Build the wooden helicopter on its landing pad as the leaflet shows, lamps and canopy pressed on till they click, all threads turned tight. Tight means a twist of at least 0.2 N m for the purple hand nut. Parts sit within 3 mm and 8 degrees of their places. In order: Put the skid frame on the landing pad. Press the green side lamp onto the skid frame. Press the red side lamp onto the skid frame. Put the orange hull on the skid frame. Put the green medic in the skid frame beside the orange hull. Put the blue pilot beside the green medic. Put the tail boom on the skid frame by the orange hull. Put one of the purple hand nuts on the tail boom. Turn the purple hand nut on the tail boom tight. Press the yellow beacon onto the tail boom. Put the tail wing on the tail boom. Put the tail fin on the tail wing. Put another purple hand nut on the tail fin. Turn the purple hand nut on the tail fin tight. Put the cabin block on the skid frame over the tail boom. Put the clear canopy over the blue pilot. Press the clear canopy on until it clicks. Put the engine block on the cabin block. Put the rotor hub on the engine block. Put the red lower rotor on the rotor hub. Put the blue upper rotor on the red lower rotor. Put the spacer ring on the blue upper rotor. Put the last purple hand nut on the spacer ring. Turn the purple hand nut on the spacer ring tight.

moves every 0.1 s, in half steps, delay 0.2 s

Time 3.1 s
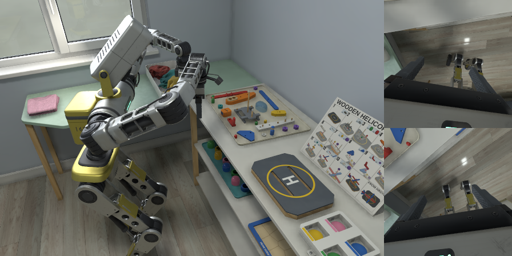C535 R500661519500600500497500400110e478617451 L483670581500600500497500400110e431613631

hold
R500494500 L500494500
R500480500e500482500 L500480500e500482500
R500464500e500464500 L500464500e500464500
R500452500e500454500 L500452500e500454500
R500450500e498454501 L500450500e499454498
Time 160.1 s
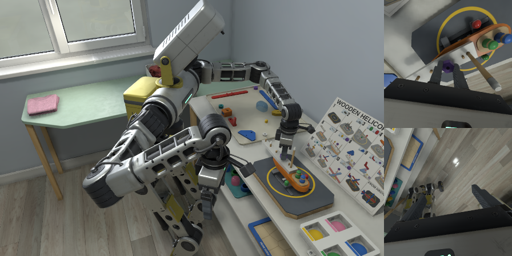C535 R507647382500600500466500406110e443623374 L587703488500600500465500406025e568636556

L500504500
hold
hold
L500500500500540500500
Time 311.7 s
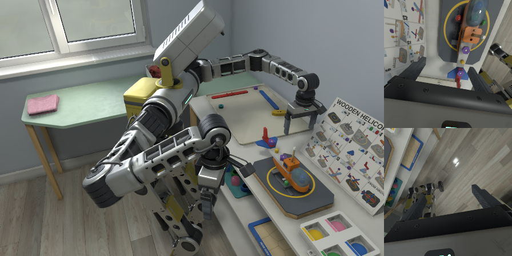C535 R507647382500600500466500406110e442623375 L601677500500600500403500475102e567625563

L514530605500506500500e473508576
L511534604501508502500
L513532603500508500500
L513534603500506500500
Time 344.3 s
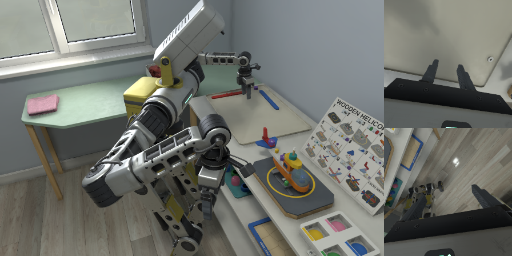C535 R507647382500600500466500406110e442623375 L564695610511599503530499405046e489645625

L475524608e475506495
L477526607e487510495
L477526607501500497500
L477524607503502496500
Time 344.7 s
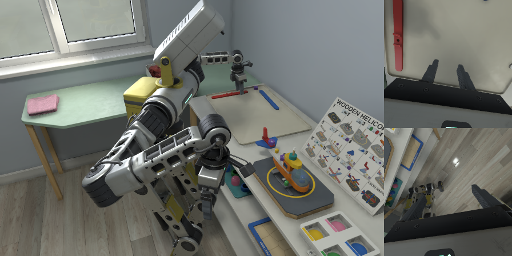C535 R507647382500600500466500406110e442623375 L559700633513599503529499404046e480647624

L477524607503502496500
L480524604
L485522592503500496500
L486518576
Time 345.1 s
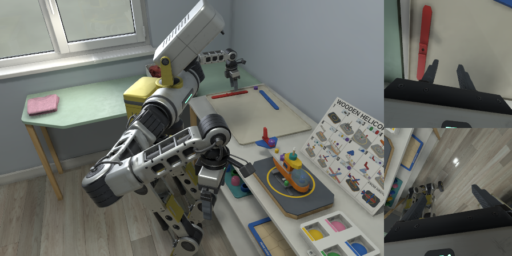C535 R507647382500600500466500406110e442623375 L554706656515599504528499404046e481647624

L491512554
L494506534
L499502516
L501500506
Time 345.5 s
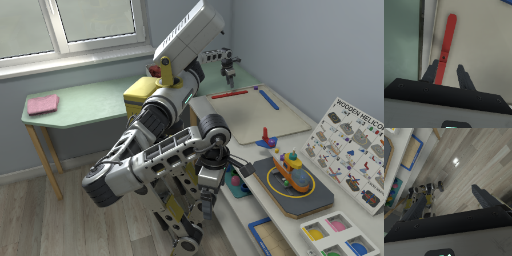C535 R507647382500600500466500406110e442623375 L551710672517599504528499404046e486647624

hold
hold
hold
L499516498500502500497e501512497
L499532498500502500497
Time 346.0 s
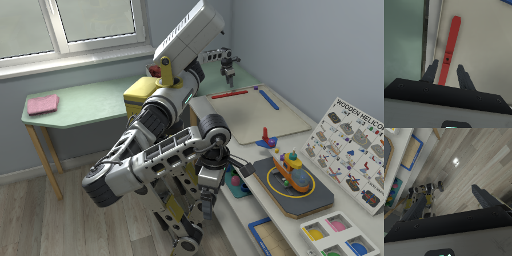C535 R507647382500600500466500406110e442623375 L550710674517599505528500404046e488647625

L500548500
L502554499
L500550500
L500540500
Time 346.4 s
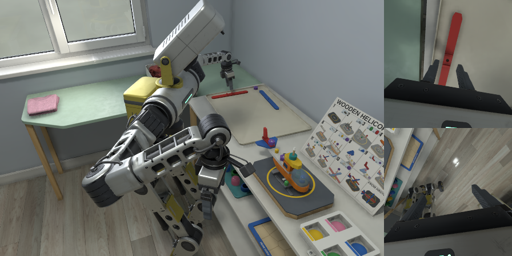C535 R507647382500600500466500406110e442623375 L550716674517599504527500404043e489650624

L500530500
L500522500502500499500
L500512500
hold
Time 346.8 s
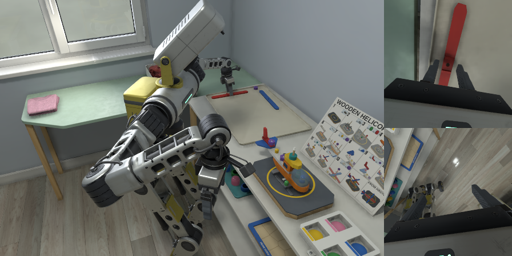C535 R507647382500600500466500406110e442623375 L550725674517599505527500404043e491653623

hold
L500500500500500500460
L500500500500500500460
L500500500500500500469
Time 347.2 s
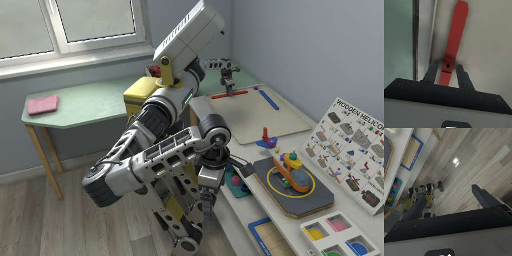C535 R507647382500600500466500406110e442623375 L550727674517598505527500404043e491654623

hold
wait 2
L507492488500502500500
L518480473500504500500
L531466455500508500500
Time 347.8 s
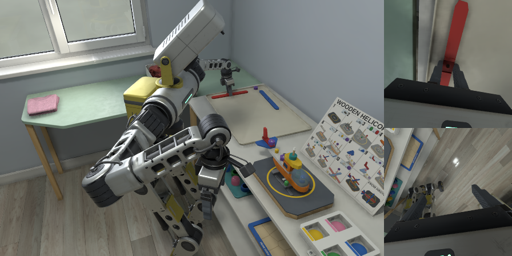C535 R507647382500600500466500406110e442623375 L551727674517598505527500404026e491654623

L543454438498510501500
L549448429498510501500
L552444425500512500500e502488504
L554444424500512500500e508490503
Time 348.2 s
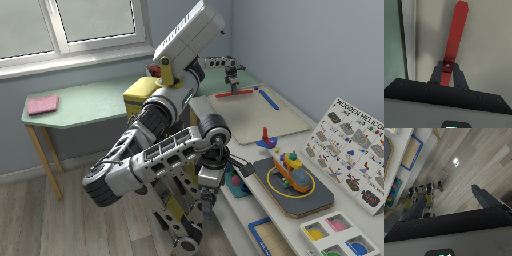C535 R507647382500600500466500406110e442623375 L558719663517598504522500402026e489651624

L554444424497512499500e515486504
L554444424497512499500e524486504
L554444424500512500500e530488503
L554442424500512500500
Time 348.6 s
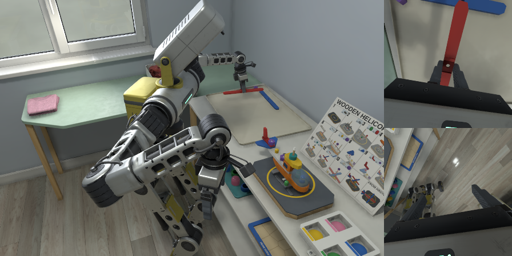C535 R507647382500600500466500406110e442623375 L569707647517598502513500401026e491648625

L552444425498512501500
L552444425498512501500
L554444424500512500500
L553444422500512500500
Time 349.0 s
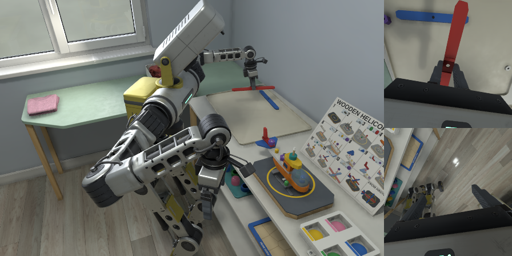C535 R507647382500600500466500406110e442623375 L580695631517599501504500400026e498644625

L554444424500512500500
L552444425500512500500
L552444425499512498500
L552442425499512498500
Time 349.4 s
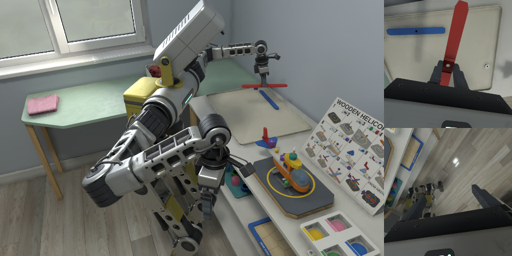C535 R507647382500600500466500406110e442623375 L592683615517599499495500400026e510638624

L552442425498512501500
L554444424500510500500
L554444424500510500500
L552444425500512500500e562452458
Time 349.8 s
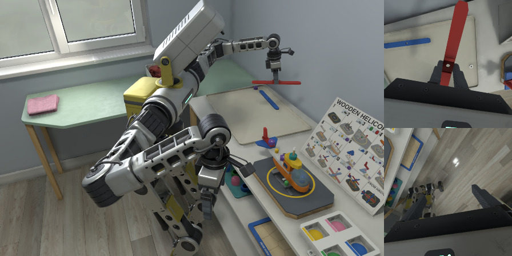C535 R507647382500600500466500406110e442623375 L603670599517599497487500401026e524631620

L549448429500512500500e560456455
L544452440499510498500e548464458
L533464450500508500500
L525472465
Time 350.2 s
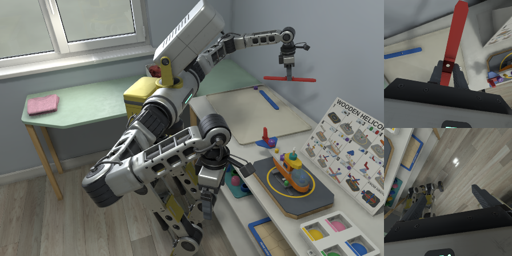C535 R507647382500600500466500406110e442623375 L614659583517599496479500402026e538622611

L517484476499504498500
L508492489
hold
hold
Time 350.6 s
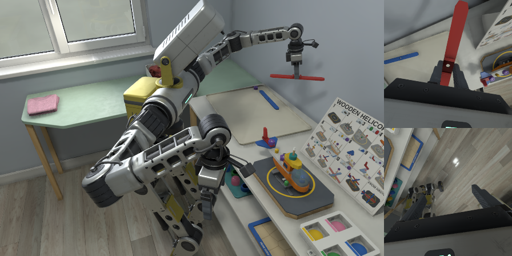C535 R507647382500600500466500406110e442623375 L619654576517598495475499403026e544618605

L500500500
hold
B500500495
B500500486
B500500476
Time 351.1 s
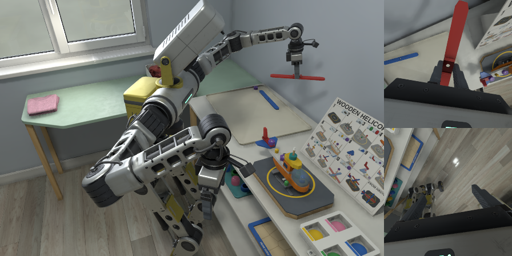C535 R507647382500600500466500406110e442623375 L619654576517598495475499403026e544618604

R499500498 L501500497 B500500466
B500500457
R497500499 B500500448
L499498498 B500500441
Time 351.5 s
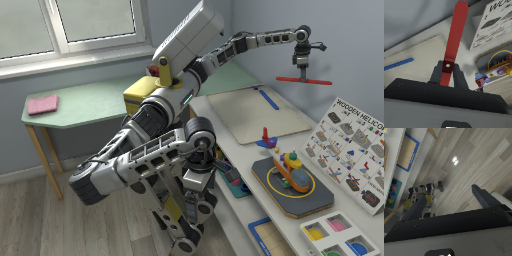C535 R497647379500600500459500409110e434623376 L624654564517598493467499406026e551618599

B500500434
L501500497 B500500429
B500500424
B500500421
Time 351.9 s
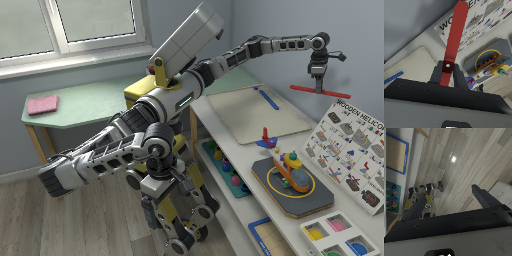C535 R474647374500600500443500418110e412623383 L632654533515598491451499413026e566618582

R498500501 B500500419
B500500418
B500500418
B500500420
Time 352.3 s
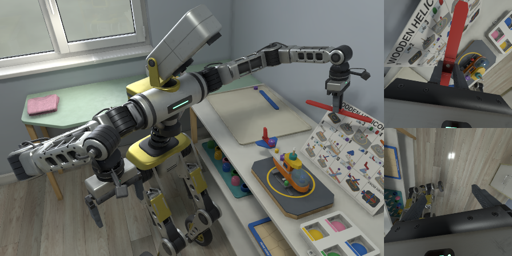C535 R443647376500600500425500434110e386623398 L635654493512598488432499427026e581618556

B500500423
B500500427
B500500433
B500500439
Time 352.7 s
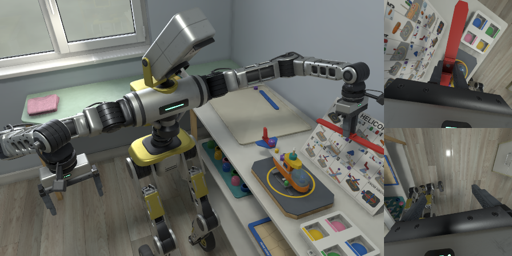C535 R414647384500600500412500453110e363623419 L627654453509598485417499445026e590618527

R502500499 B500500447
L501498502 B500500455
B500500464
L501500502 B500500473
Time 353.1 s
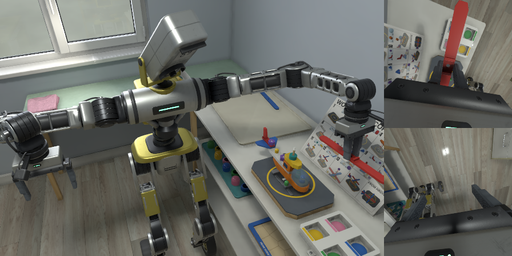C535 R394647394500600500405500469110e349623439 L616654425507598484408499460026e593618503

L501500502 B500500483
R502500499 L502500504
B494500501
R502500499 B483500506
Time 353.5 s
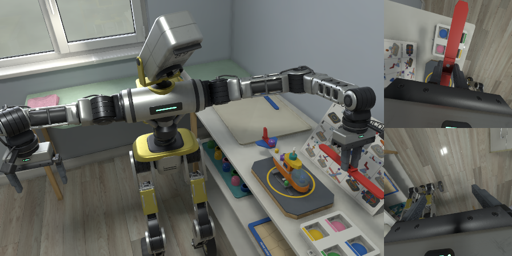C535 R386647399500600500403500476110e344623449 L610654415505598483406499467026e592618492

B471500510
B460499514
B450499517
B442499519
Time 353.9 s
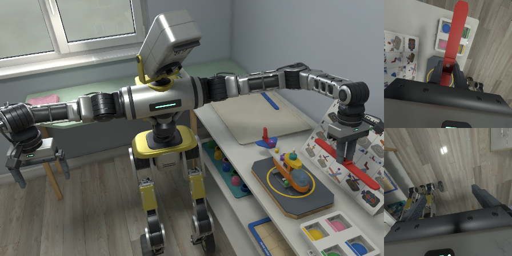C535 R387647406500600500404500474110e344623453 L610654426506598483406499465026e591618500

B437499520
B434499522
R500500500 L500500500 B434499522
L501500502 B435499522
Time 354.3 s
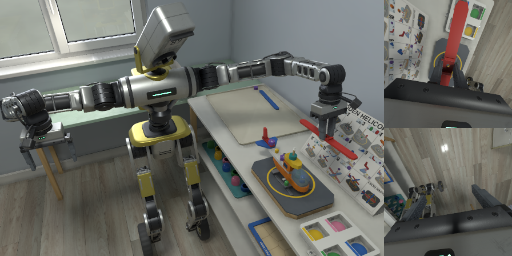C535 R385647426500600500405500468110e340623470 L607654459507598483409499460026e584618530

B439499520
B445499518
L498500496 B454499516
B464499513
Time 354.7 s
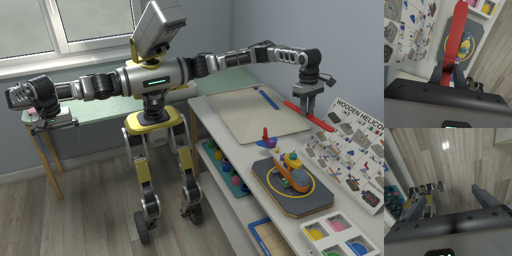C535 R383647447500600500407500462110e335623488 L603654495508598484411499454026e575618565

B474499509
L501502497503500501500 B486500504
hold
hold
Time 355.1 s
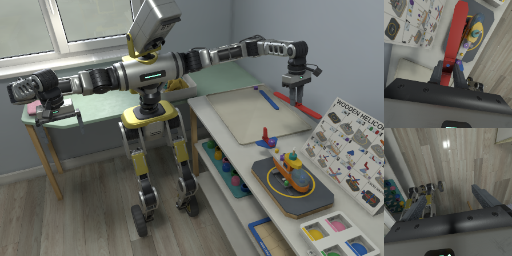C535 R381647458500600500409500459110e331623499 L599654513508598484413499451026e568618585

hold
hold
hold
hold
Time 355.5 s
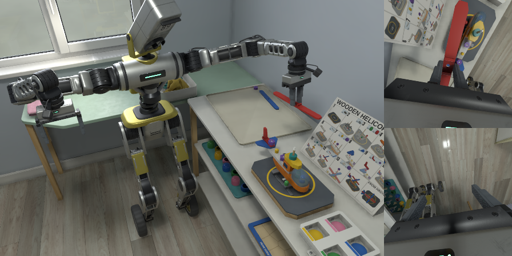C535 R381647458500600500409500459110e331623500 L599654513508599485413499451026e568618585

L496508484500502500500
L492516466500504500500
L489528441500508500500
L485538425500510500500
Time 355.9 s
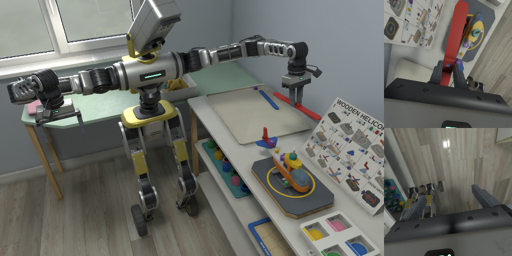C535 R381647458500600500409500459110e331623500 L598655511508599485412499452026e568618584

L483544412499512498500
L481546407499512498500
L481546407499512498500
L482544410500512500500
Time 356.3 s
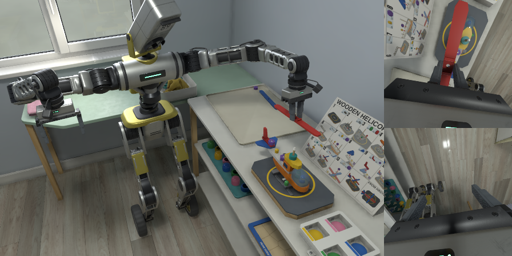C535 R381647458500600500409500459110e331623500 L595663495507599485409500458026e566618572

L486540427500510500500
L488538444497506499500
L493532468e487508469
L498526487
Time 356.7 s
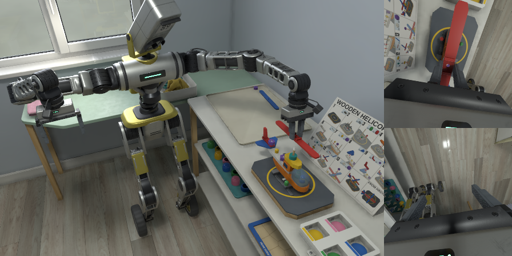C535 R381647458500600500409500459110e331623500 L592672477506599485406500466026e561622553

L501512497
hold
L500500500
hold
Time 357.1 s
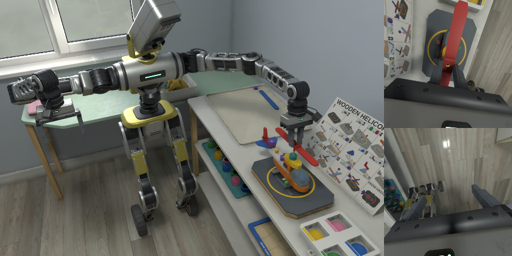C535 R381647458500600500409500459110e331623500 L591677474506598483406500466026e559623549

hold
hold
hold
hold
hold
hold
L501500497
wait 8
L501498502500502500500
L499498503
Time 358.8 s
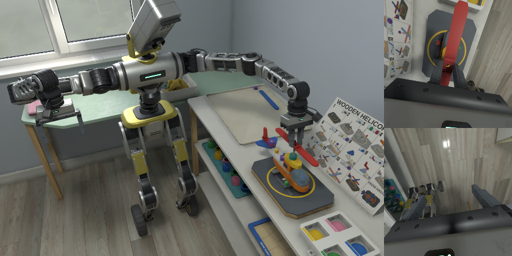C535 R381647458500600500409500459110e331623500 L591677474506598483406500466026e558623549

L499502503500502500500
L500508500
L500512500
L500512500
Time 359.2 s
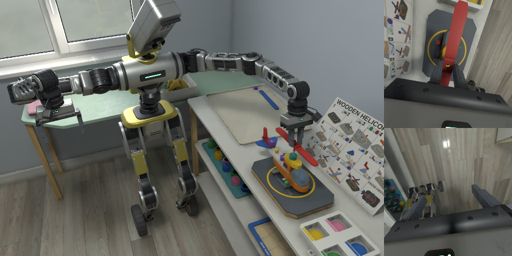C535 R381647458500600500409500459110e331623500 L591677475506598483406500467026e559623549

L500512500
L500512500
L500510500
L498510501
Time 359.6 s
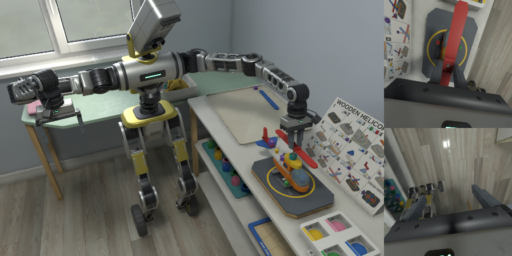C535 R381647458500600500409500459110e331623500 L591680474506598483406500467026e559625549

L498512501
L500512500
L502512499
L500512500
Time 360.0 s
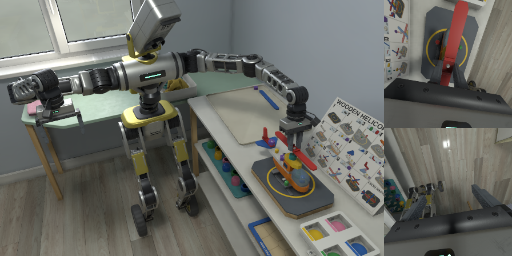C535 R381647458500600500409500459110e331623500 L591682475506598483405500467026e559626550

L500512500
L500510500
L500510500
L500512500
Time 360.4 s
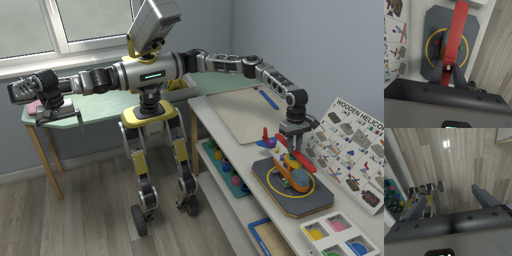C535 R381647458500600500409500459110e331623500 L591685475506598483406500467026e559627549

L500512500
L500510500
L500506500
L500506500
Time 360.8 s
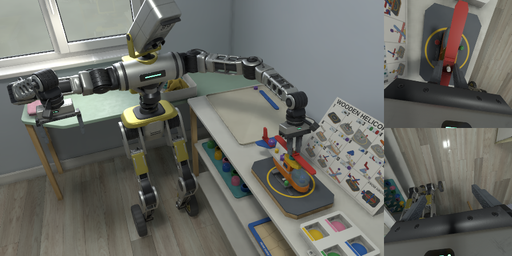C535 R381647458500600500409500459110e331623500 L591687474506598483406500467026e559628549

hold
L500504500
hold
hold
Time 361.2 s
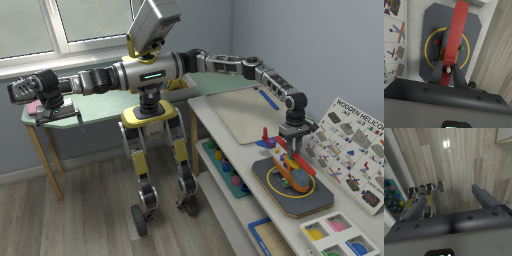C535 R381647458500600500409500459110e331623500 L591688474506598483406500467026e559629549

hold
L500502500501500502512
hold
hold
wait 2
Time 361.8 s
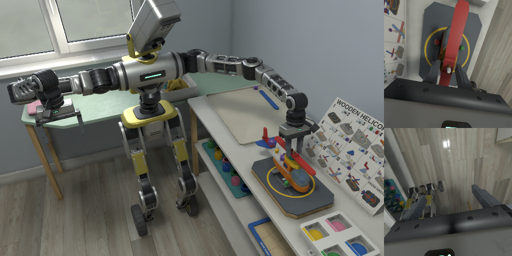C535 R381647458500600500409500459110e331623500 L591688474505599484406500467038e559629549

hold
L500480500
L500462504
L504456531502500499500
L507468564502500499509
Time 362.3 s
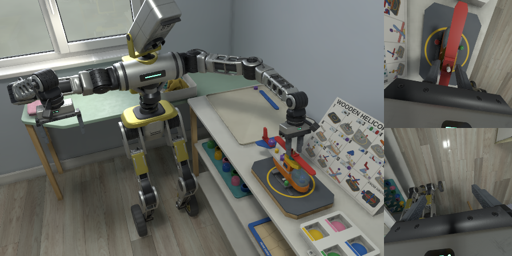C535 R381647458500600500409500459110e331623500 L591686474505598483406499467038e559628549

L511488590503502501500e537486593
L512508606505502502500e533494598
L512520610508502503500e524502598
L512522610508502503500
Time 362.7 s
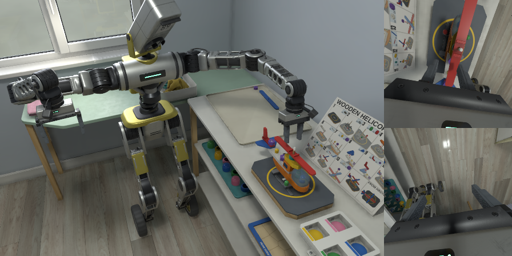C535 R381647458500600500409500459110e331623500 L593681489505599485405500468047e565624562

L512522610506502504500
L513522612506502504500
L513520612508502503500
L512520610508502503500
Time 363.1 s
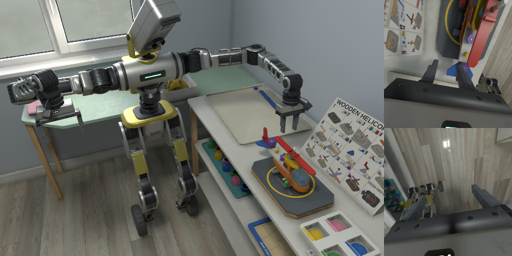C535 R381647458500600500409500459110e331623500 L595685513503599490405500469047e569626583

L512520610507502501500
L513522612507502501500
L512520610506502504500
L512520610508502503500
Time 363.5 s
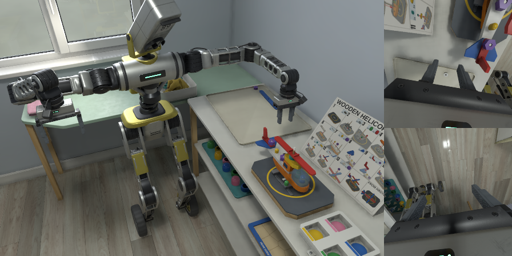C535 R381647458500600500409500459110e331623500 L598690536502600495404501471047e567630602

L512520610507502501500
L512520610507502501500
L513522612508502503500e463520561
L514522609508502503500e466522553
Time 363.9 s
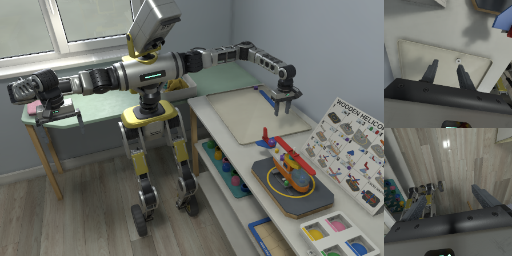C535 R381647458500600500409500459110e331623500 L601694560501600499404501472047e562634618

L514520609505502502500
L513520612507502501500
L513520612507502501500
L512520610507502501500
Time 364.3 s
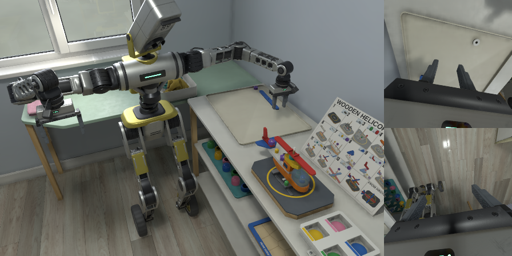C535 R381647458500600500409500459110e331623500 L603698584499600504403500474047e554638630

L512520610508502503500e469508531
L512520610e474512524
L512522610507502501500
L512522610507502501500
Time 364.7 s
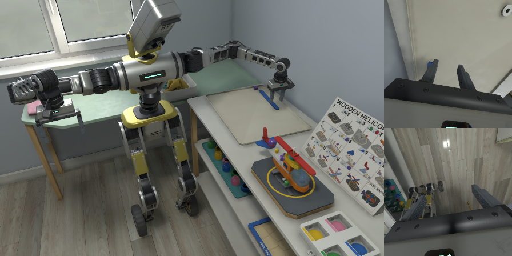C535 R381647458500600500409500459110e331623500 L606703607498600509403500476047e547639638

L512520610507502501500
L514518605507502501500
L512516592507502501500
L509514576e496510502
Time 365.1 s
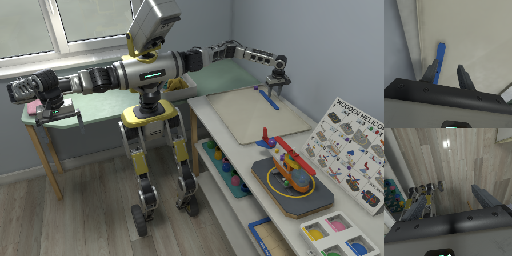C535 R381647458500600500409500459110e331622500 L609707630497599513403500477047e542640642

L506510553504500500500
L503506534
L504502516
hold
